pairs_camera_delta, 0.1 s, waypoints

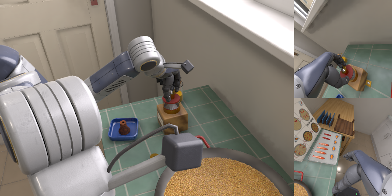R 4 232 284, 33 64 69, 2 73 -68, 96, tips 15 -12 123, 21 106 124, 4 106 125, -13 107 122, -28 104 102. L 78 -16 850, 12 77 63, -41 62 -67, 36, tips 15 -22 124, 24 -72 125, 6 -73 125, -10 -41 66, -22 -39 59. Base. Camera 633, -8 -81 -58

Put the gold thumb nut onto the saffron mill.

R: position x=+0 y=-1 z=+0 rotation rx=+0.0 ry=+0.0 rz=-0.1 | L: position x=-1 y=-8 z=-7 rotation rx=+0.1 ry=-0.4 rz=+0.7 grip=+6 thumb thumb_x=+0 thumb_y=+3 thumb_z=+0 index index_x=+0 index_y=-3 index_z=+0 middle middle_x=+0 middle_y=-2 middle_z=+0 ring ring_x=+0 ring_y=+0 ring_z=+0 little little_x=+0 little_y=+0 little_z=+0 | base forward=+0 left=+0 turn_left=+0.0
